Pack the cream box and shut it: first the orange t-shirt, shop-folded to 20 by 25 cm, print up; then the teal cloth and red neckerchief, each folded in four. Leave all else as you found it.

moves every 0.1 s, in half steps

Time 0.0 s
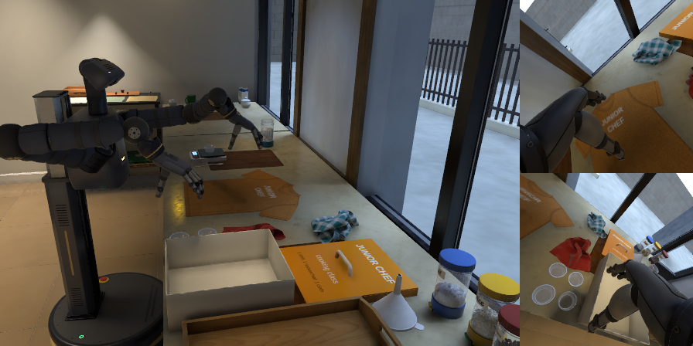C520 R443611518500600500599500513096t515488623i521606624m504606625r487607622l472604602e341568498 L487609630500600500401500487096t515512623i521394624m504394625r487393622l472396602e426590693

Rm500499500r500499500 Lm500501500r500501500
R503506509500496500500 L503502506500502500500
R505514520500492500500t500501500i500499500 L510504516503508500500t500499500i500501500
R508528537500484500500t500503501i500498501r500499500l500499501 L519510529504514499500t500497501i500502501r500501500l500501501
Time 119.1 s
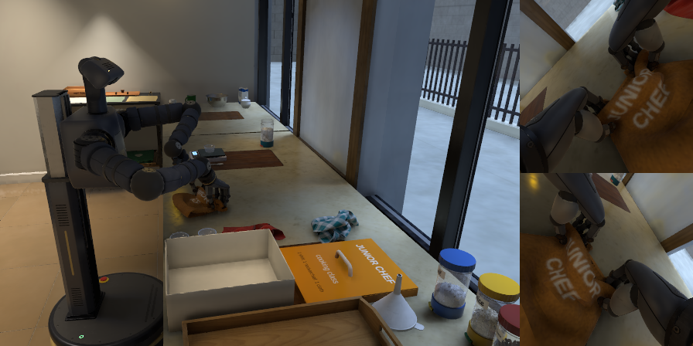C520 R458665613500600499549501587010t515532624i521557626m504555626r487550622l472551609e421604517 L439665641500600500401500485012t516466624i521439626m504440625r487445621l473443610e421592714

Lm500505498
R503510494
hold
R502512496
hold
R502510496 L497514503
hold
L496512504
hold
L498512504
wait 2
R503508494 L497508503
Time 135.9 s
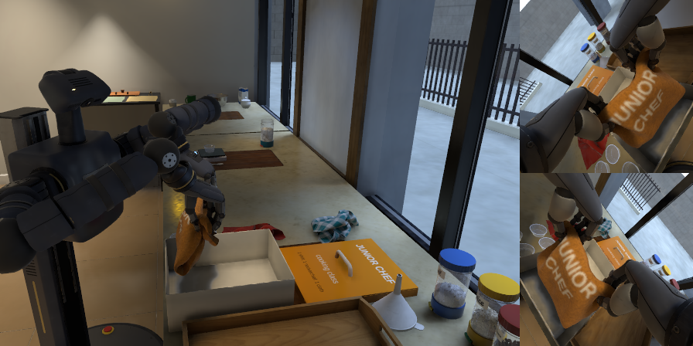C520 R469606461498600499578502563008t517533624i521557626m504555626r487550622l472550609e393585400 L461606495498600501403498522009t516464624i522439626m504441625r488445622l473444610e457562580

R500552500e490516493 L500552500e508518500
R500552500e492514494 L499554501
R497552500e490520493 L500554503
R499554499e492518494 L500554503
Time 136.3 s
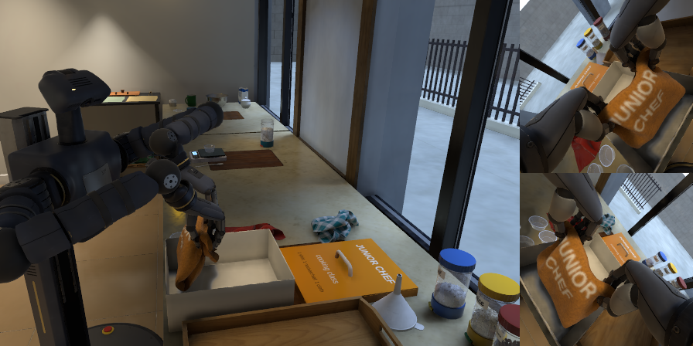C520 R469619461498600499578502563008t517533624i521557626m504555626r487550622l472550609e391589398 L461619496498600500403498523009t516464624i522439626m504441625r488445622l473444610e459567579

R500554500 L500554500
R500552500499498499500 L500554500
R496554498 L496554498500502500500
R493552498499496501500 L493552498500504500500
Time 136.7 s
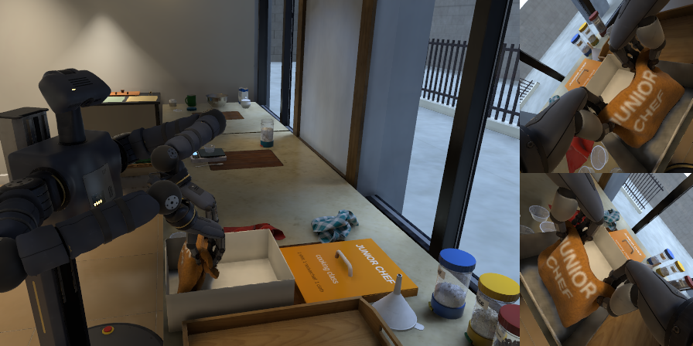C520 R469631461499600499577502563008t517533624i521557626m504555626r487550622l472550609e390593397 L461631495498600500403498524009t515464624i522439626m504441625r488445622l473444610e461573578

R492552500 L490552498501504501500
R492552500499496501500 L492552500500504503500
R500550500497494503500 L500550500500506503500e507524502
R511546503497494503500 L513546502501506504500e506522506
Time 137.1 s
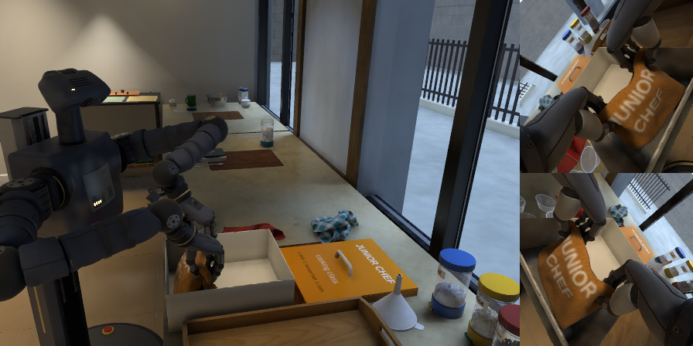C520 R467641461497600497575504566008t517533624i521557626m504555626r487550622l472550609e389597397 L460640495496600501404496527009t516464624i522439626m504441625r488445622l473444610e463579577

R524544508497494503500r500498499 L525546506501506504500e507526513
R531544509497492503500 L532544508501506504500e508530520
R532546511497492503500 L534544506501506504500e507530516
R528544509497494503500 L532544505501506504500e505526514
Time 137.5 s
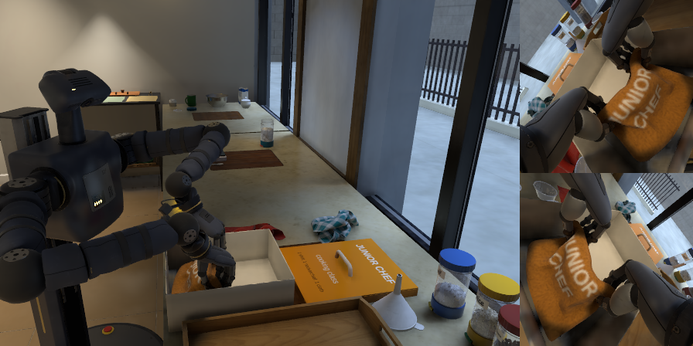C520 R473650463495600495571507570008t517533624i521557626m504554626r487550622l472550609e396601400 L466650496493600502405493531009t516464624i521439626m504441625r488445622l473444610e464585580

R524542508497494503500 L527542505501506504500
R521536508497494503500 L523536503500506503500
R517530506497496503500 L517530503500504503500
R511520503497496500500 L513520502
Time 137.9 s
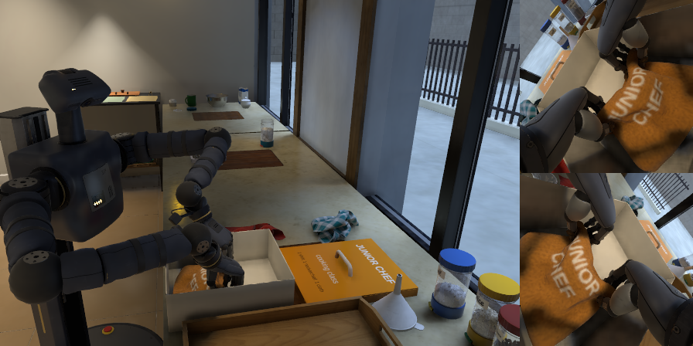C520 R478659464492599493568510572008t517533624i521557626m504554626r487550622l472550609e402604403 L471659497490599503407489535009t516464624i521439626m504441625r488445622l473444610e465589582

R504510502 L506510500500502500500
hold
R500500500
hold
hold
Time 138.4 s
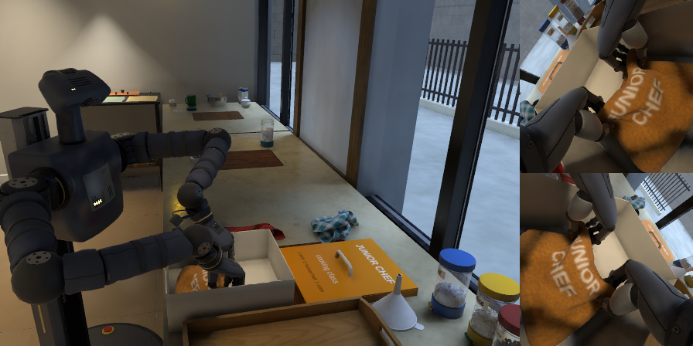C520 R479660464493599492568510573008t517533624i521557626m504554626r487550622l472550609e402604404 L471659497490599504407490536009t516464624i521439626m504441625r488445622l473444610e465590582

L500502500
R500502500 L500504500501500501500
R500506500499500501500 L500506500
R501508501 L501508501
R501508501499498501500 L501510501501502501500
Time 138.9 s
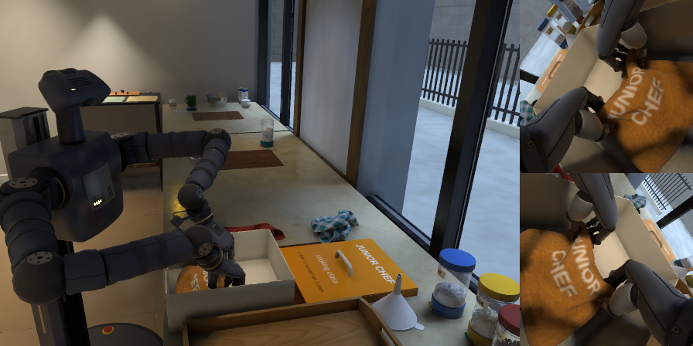C520 R479660464493599492568511573008t517533624i521557626m504554626r487550622l472550609e403604404 L471660497490599504407489536009t516464624i521439626m504441625r488445622l473444610e465591582

R500508500 L501510501
R501508499499498501500 L499508501
R501506499 L499506501
hold
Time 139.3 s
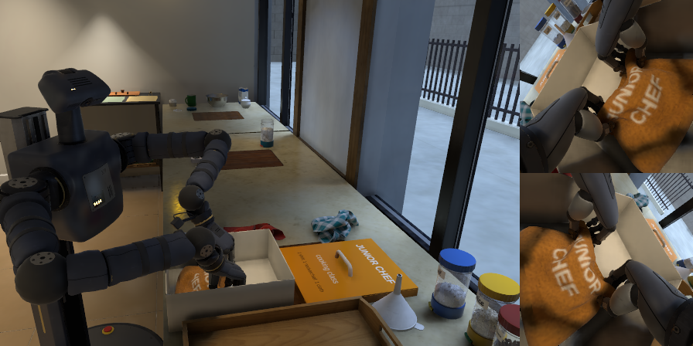C520 R479662464492599491567512573008t517533624i521557626m504554626r487550622l472550609e403605405 L471662497489599505408488537009t516464624i521439626m504441625r488445622l473444610e465592582

hold
hold
hold
hold
R500502500
hold
hold
L500502500
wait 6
R503502500t499513496i499492497m501497498r500502500l500503501 L501504501t500489497i499509498m500503499r500499500l500498500
R506502500t498505499i500500499m500503499r500508500l499508501 L504504502t500498499i499502499m500499500r500494500l500494500
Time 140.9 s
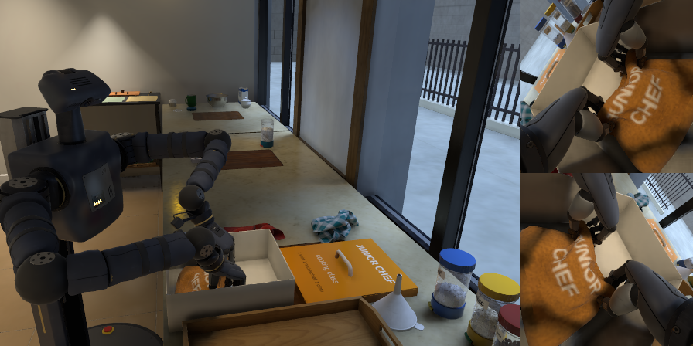C520 R479662464492599491567512573008t517533624i521557626m504554626r487550622l472551609e403605405 L471661497489599505408488537009t516464624i521439626m504441625r488445622l473444610e465592582

R507502502t498499501i500506500m500508500r500510500l500514501 L506504503t499505500i500498499m500496500r500492499l500492500
R507502502i500505500r501508499l500511500 L506504503t499505500i500498499r500492499
R506500500t498495500i500508499m500509499r501509499 L506502503t499507500i500496500m500494500r500493500l500493500
R506500500t498497499i500504499m500504499r500506500l501504499 L507502502t499506500i500496500m500495500r500495500l500494500
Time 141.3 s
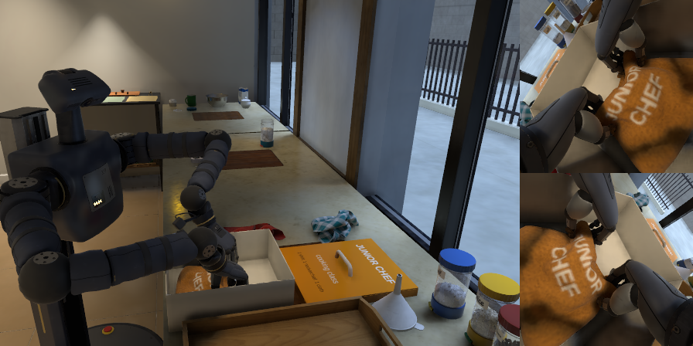C520 R480662465492599491567512573018t516530625i521563625m504563626r488561621l472564610e404605405 L472662497489599505408488537019t515470624i521436625m504436625r488436621l473436610e465592583

R507500502t498493499i500508499m500506499r500509500l500508500 L507502502t499508500i500493500m500495500r500495500l500493500
Ri500506500m500503500r500505500l500506500 L507502502t500507500i500496500r500496500
R506500503t499491500i500509501m500505501r500507500l500507500 L507502502t500508500i500496500m500496500r500495500l500495500
R506500503t500491500i500509501m500505501r500506500l500506500 L504502502t500507500i500496500m500496500r500495500l500495500
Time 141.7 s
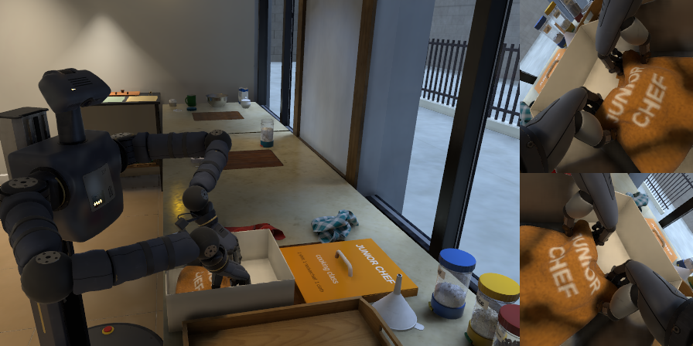C520 R481662465492599491567512573030t514524624i521570624m504568625r488568621l472570609e405605406 L474662498489599505408488537032t515478624i521431625m504431625r488431621l473429610e465592583

R507500502t500495500i500509500m500505500r500505500l500506500 L504502502t500507500i500496500m500495500r500495500l500495500
R506500500t501497500i500508500m500505500r500505500l500505500 L504502502t500506499i500495500m500495500r500495500l500495500
R504500502i500507500m500504500r500504500l500504500 L506502500t500502500i500496500m500496500r500496500l500496500
R504500502t501497500i500507500m500505500r500506500l500505500 L506502500i500495500m500495500r500495500l500495500
